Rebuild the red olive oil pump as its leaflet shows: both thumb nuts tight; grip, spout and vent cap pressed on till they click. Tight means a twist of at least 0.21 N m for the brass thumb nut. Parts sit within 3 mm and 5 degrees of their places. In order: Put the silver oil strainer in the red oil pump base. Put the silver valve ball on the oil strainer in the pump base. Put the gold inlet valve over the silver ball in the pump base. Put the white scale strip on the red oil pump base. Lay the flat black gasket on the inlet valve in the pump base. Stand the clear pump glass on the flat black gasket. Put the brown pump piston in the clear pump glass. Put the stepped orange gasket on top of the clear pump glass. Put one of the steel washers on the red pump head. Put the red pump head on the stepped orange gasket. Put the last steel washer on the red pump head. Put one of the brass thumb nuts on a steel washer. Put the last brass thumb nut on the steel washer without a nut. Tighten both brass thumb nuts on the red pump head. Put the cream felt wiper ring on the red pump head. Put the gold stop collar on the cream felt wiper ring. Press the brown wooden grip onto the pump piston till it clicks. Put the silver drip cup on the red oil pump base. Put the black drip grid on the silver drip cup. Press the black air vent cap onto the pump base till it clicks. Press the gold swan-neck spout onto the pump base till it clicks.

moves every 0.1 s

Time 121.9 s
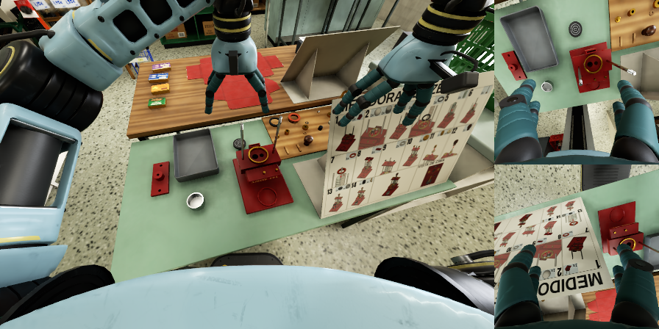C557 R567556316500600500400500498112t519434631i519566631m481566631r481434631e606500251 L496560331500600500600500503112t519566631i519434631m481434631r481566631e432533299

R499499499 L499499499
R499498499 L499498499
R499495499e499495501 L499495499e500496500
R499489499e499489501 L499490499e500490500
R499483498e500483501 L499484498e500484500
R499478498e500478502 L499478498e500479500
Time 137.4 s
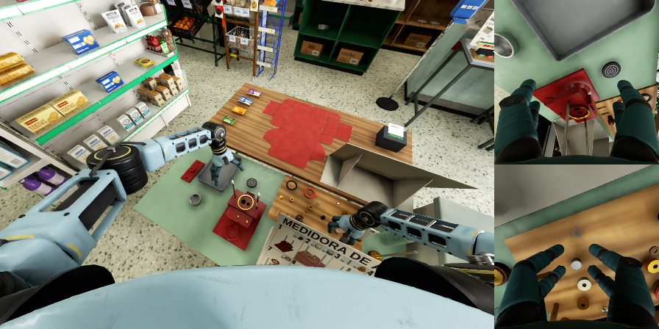C557 R599688284492599493431499572034t519475631i519525631m481525631r481475631e624573244 L479660341515597478583500555112t519566631i519434631m481434631r481566631e431577294

R500515499
R500510499
hold
hold
hold
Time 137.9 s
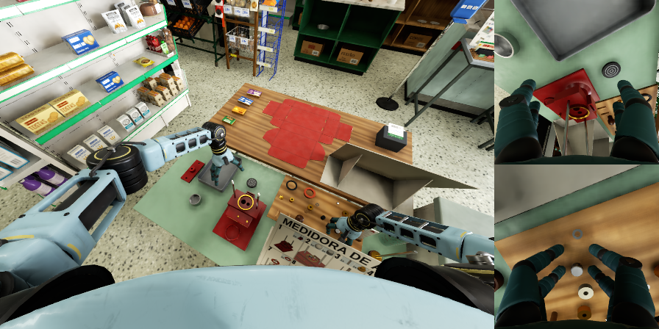C557 R599692284492599493431499572034t519475631i519525631m481525631r481475631e622577244 L479660341515597478583500555112t519566631i519434631m481434631r481566631e431577294

hold
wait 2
Rt500512500i500488500m500488500r500512500
Rt500503500i500495499m500495499r500505499
Rt500504500i500496500m500496500r500505500
Rt500506500i500494500m500494500r500506500
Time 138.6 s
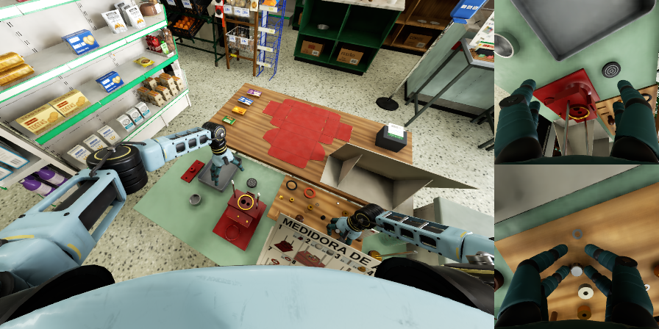C557 R599692284492599493431499572023t519480631i519519631m481519631r481481631e622577244 L479660341515597478583500555112t519566631i519434631m481434631r481566631e431577294

Rt500505500i500495500m500495500r500505500
Rt500505500i500495500m500495500r500505500
Rt500501499i500497498m500496498r500504498
Rt500504498i500493497m500491496r500509496
Rt500504498i500493497m500490496r500510496
hold
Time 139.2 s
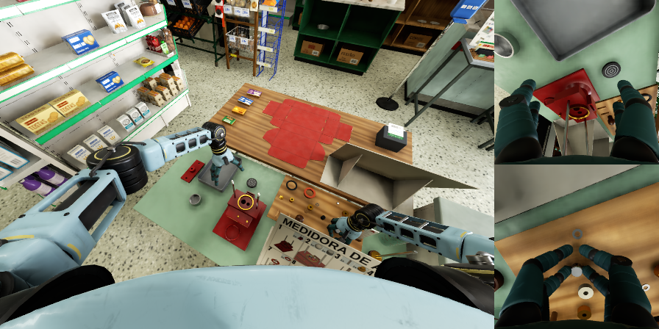C557 R599692284492599493431499572005t519488630i519510629m481516631r481485631e622577244 L479660341515597478583500555112t519566631i519434631m481434631r481566631e431577294

hold
R499493499
R499486499
R500482499
R499482499
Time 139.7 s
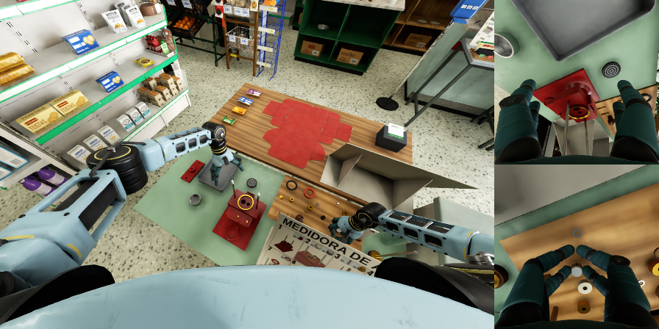C557 R599688284492599493431499572001t519490629i519507628m481516631r481485631e624574244 L479660341515597478583500555112t519566631i519434631m481434631r481566631e431577294

R499488499
R499494499
hold
hold
hold
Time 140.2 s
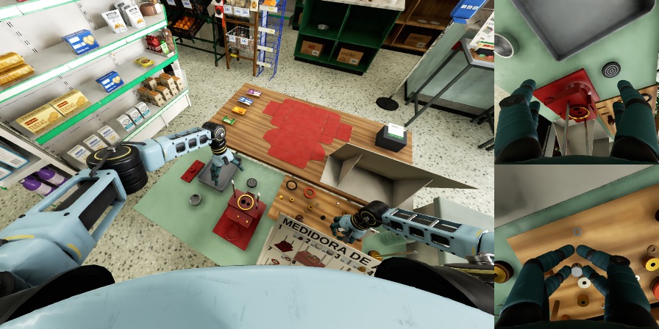C557 R599685284492599493431499572001t519490629i519507628m481516631r481485631e625571244 L479660341515597478583500555112t519566631i519434631m481434631r481566631e431577294

Re500498507
Re501494510
Re501493512
Re500494511
Re500493511
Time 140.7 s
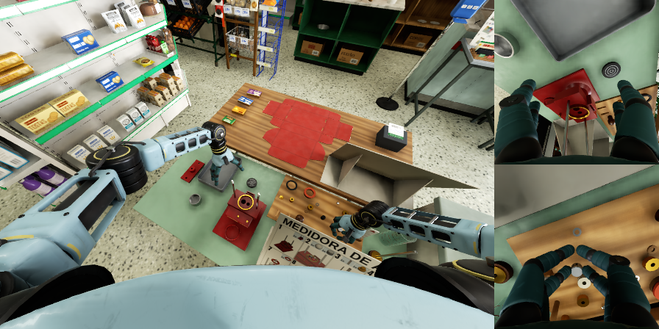C557 R599685284492599493431499572001t519490629i519507628m481516631r481485631e625569247 L479659341515597478583500555112t519566631i519434631m481434631r481566631e431577294

Re499495512
hold
Re499498507
hold
hold
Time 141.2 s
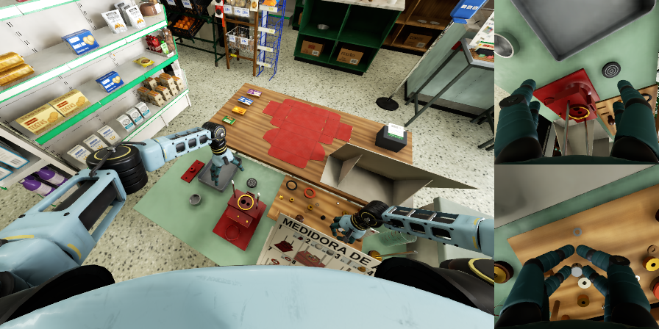C557 R599685284492599493431499572001t519490629i519507628m481516631r481485631e625567250 L479660341515597478583500555112t519566631i519434631m481434631r481566631e431577294

hold
hold
R495489504
R489478511
R481465518500496500500
R474458521500491500500
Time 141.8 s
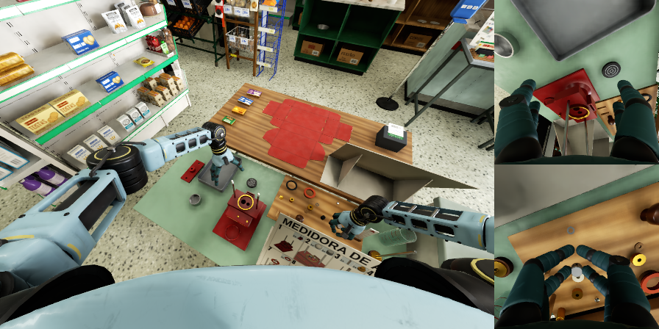C557 R596679287492599493430499571001t519490629i519507628m481516631r481485631e625565250 L479660341515597478583500555112t519566631i519434631m481434631r481566631e431577294

R467454520500487500500
R462453519500485500500
R458454516500484500500
R455456514500483500500
R453458511499483500500
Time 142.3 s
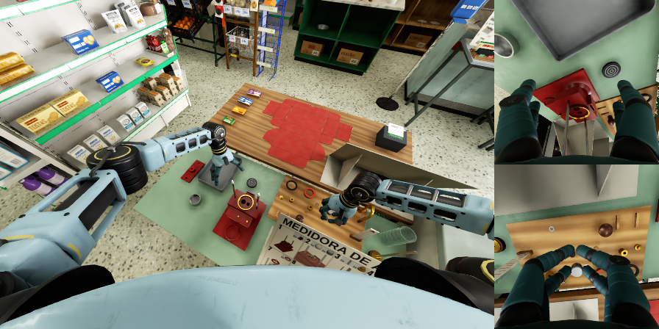C557 R582661295494599492417499556001t519490629i519507628m481516631r481485631e626562252 L479660341515597478583500555112t519566631i519434631m481434631r481566631e431577294

R450459510499483500500
R449461507500483500500e489507528
R447463505500483500500e485507534
R446465503500483500500
R444467502500483500500
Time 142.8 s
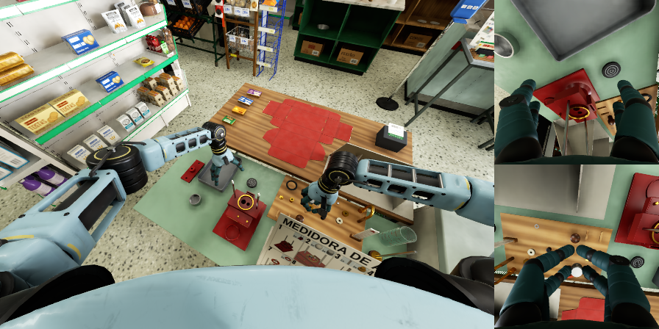C557 R557642299497600491405500530001t519490629i519507628m481516631r481485631e621565264 L479660341515597478583500555112t519566631i519434631m481434631r481566631e431577294

R443470501500483500500
R441472499500483500500
R440475498500483500500
R439478497500483500500
R438484496500483500500
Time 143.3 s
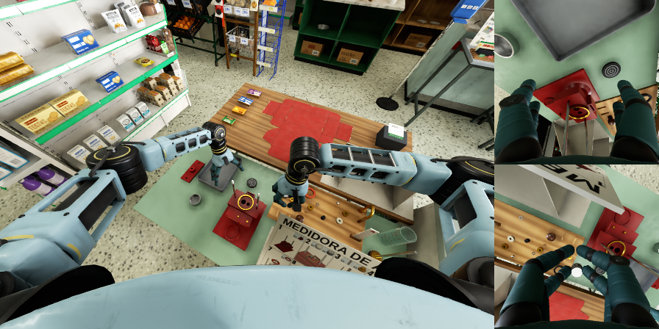C557 R532630299500600490400500504001t519490629i519507628m481516631r481485631e605570283 L479660341515597478583500555112t519566631i519434631m481434631r481566631e431577294

R438489495500483501500
R437497494500484501500e443507531
R438505494500484501500e441507525
R442517496500484501500e442509518
R447529497500483501500
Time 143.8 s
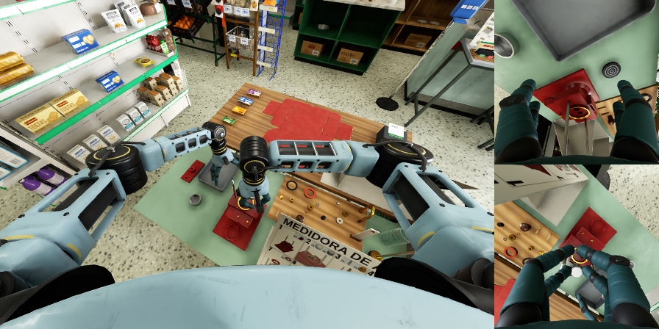C557 R504629297503599490402500479001t519490629i519507628m481516631r481485631e579574297 L480660341515597478583500555112t519566631i519434631m481434631r481566631e431577294

R457541500501483501500
R467550502501483501500
R478557505501484501500
R487559508501484501500
R498556512501486501500
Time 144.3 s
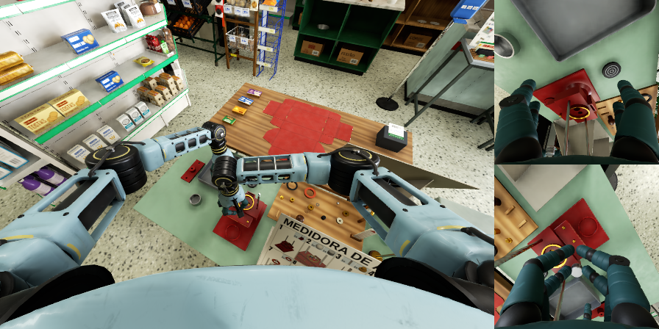C557 R489651299506599490411501454001t519490629i519507628m481516631r481485631e561582296 L480659341515597479583500555112t519566631i519434631m481434631r481566631e431577294

R508548515501488502500
R520534519501492502500
R527520521
R529511521
R525506517
